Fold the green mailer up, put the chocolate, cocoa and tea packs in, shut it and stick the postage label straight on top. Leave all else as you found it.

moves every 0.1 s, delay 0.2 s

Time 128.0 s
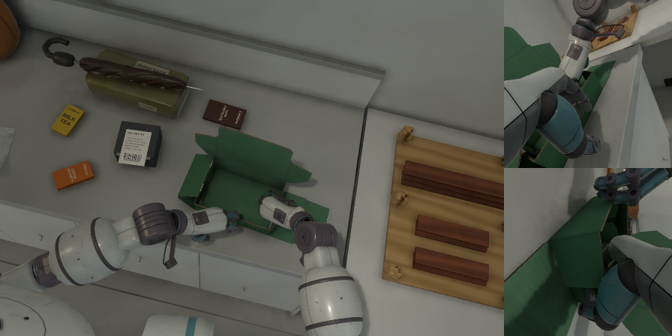C565 R553826379522565572404500530000t526544633i529562633m508556578e578776224 L507819351522597509410524462050t522478653i530407654m506408654e369799297

R499502500513500495500 L497499499
R500502500509500497500 L481491500501501497500
L464483502501502495500
L454480504501503494500
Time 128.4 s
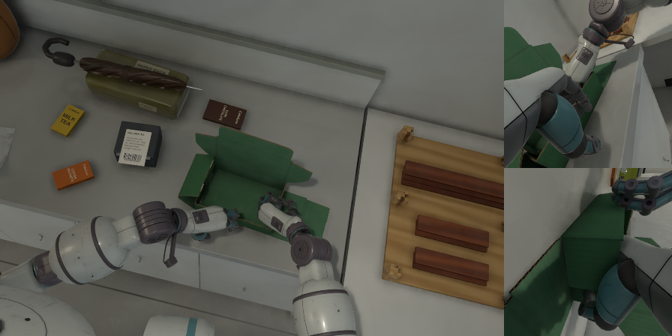C565 R553826380525551582405500530000t526543633i529562633m508556578e575778219 L505817351523597510411525463051t522478653i530407654m506407654e365799297

L452481508501503494500
L453485512501503494500
L453488517502503493500
L453490520502503493500
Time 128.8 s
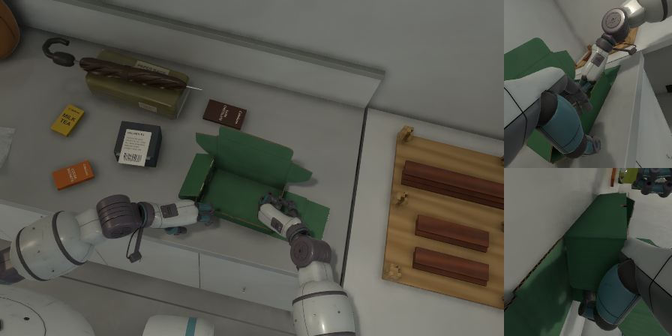C565 R553826380525551582405500530000t526543634i529562633m508556578e575778219 L485809353532594511412534467051t522478653i530407654m506407654e343791296

L453492523501503494500
L454492524501503494500
L457493526501503494500
L470495532501503493500e473470512
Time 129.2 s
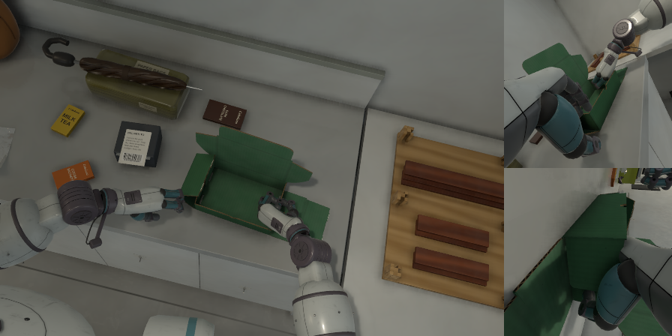C565 R553826380525551582405500530000t526543634i529562633m508556578e575778219 L466804362541590513414543473051t522478653i530407654m506407654e321777297

L486498539501503493500e493483517
L509501540501503494500
L527503538502503494500
L537506534502503494500
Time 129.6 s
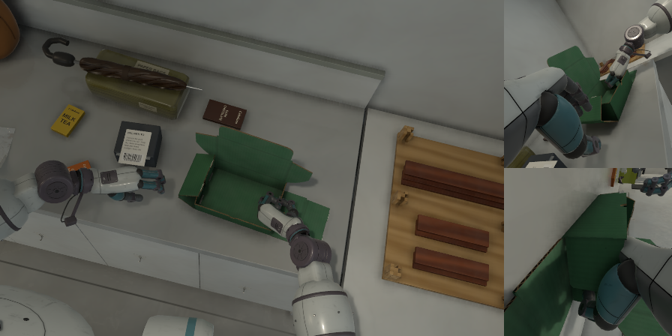C565 R553826380526551582405500530000t526543634i529562633m508556578e575778219 L459803376550586513417552478051t522478653i530407654m506407654e316769304

L535506530502502494500
L522503519
hold
L500500500
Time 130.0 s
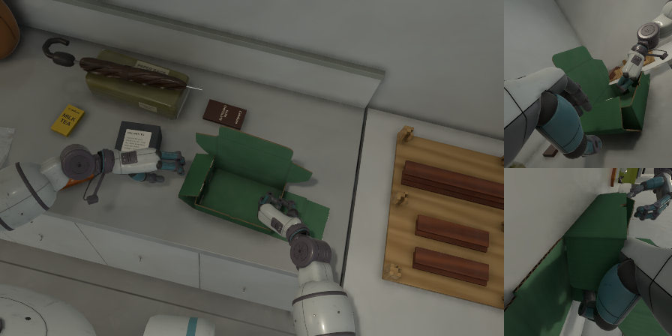C565 R553826380526551582405500530000t526543633i529562633m508556578e574778219 L473805389557581513421558482051t522478653i530407654m506407654e331776311

L500501499500500500500
hold
hold
L510509506500505500500
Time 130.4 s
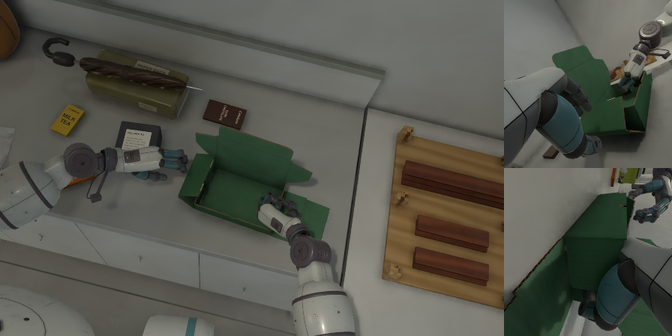C565 R553826380526551582405500530000t526543634i529562633m508556578e574778219 L473805389557581513421558482051t522478653i530407654m506407654e332776311

L520517511500509500500
L524517507500509500500
L521511500500507500500
L518509495500506500500
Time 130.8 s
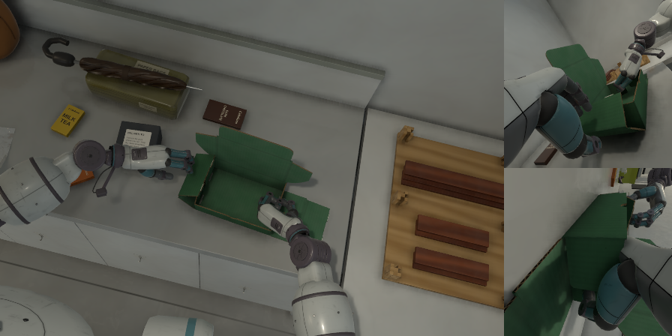C565 R553826379526551582405500530000t526543634i529562633m508556578e574778219 L479810392558581507420559490051t522478653i530407654m506407654e341780315

Rt502518492 L517508494500507501500
L523503493500511502500
L527498493500515502500t500498500i500501500m500502500
L524497494500515505500m500501500e526488527
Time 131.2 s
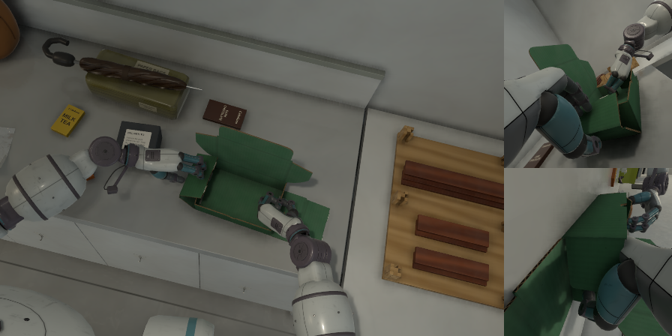C565 R553826379526551582405500530000t525543634i529562633m508556578e574778219 L488812389558581500419558500051t522478653i530407654m506407654e350781319

L518499495501512507500t500493499i500503499m500502499e519484527
L514499497502510508500t500490498i500505499m500502499
L513502496501509509500t500492499i500504500
L511504498502507512500t500493499i500503500
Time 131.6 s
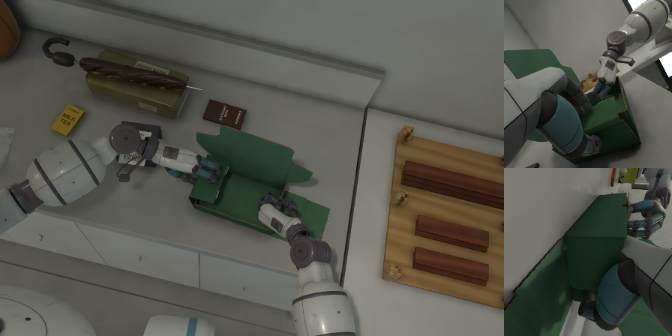C565 R553826380526551582405500530000t525543634i529562633m508556578e574778219 L496812387550586491415551516044t522474653i530410654m506409654e359776330

L508509499504506515500t500494499i500502500m500501500
L505512500505505516500i500503500m500503501
L504515500505504516500t500499500i500501500m500502500
L503519501505503517500m500502500
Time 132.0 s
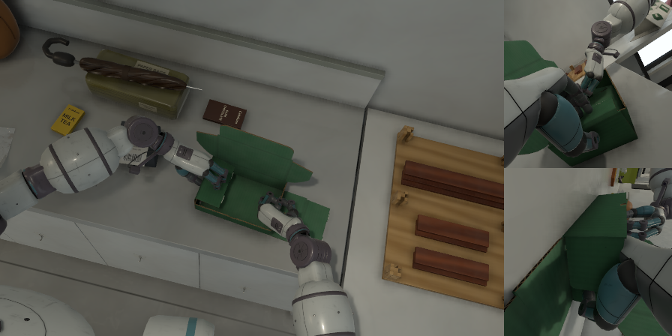C565 R553826380526551582405500530000t525543634i529562633m508556578e574778219 L498816386531595491409532526037t522469652i530413654m506410654e366768340

L501521502505501516500t500499501i500501500
L499514502503500510500t500498500m500501500
L497506502
L495504502
